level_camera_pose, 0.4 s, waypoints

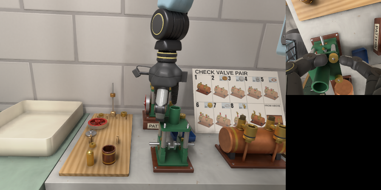R 72 229 521, 0 100 0, 23 0 97, 24, tips 0 -25 158, 30 124 157, 0 23 160, -30 125 156. Base. Camera 376, 1 29 96, 100 -4 0
R518557380500600500523500597024t500500500i500500500m500500500r500500500 B500500500

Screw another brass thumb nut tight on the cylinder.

R518557381500600500530500595003t500504499m500494500r500499501
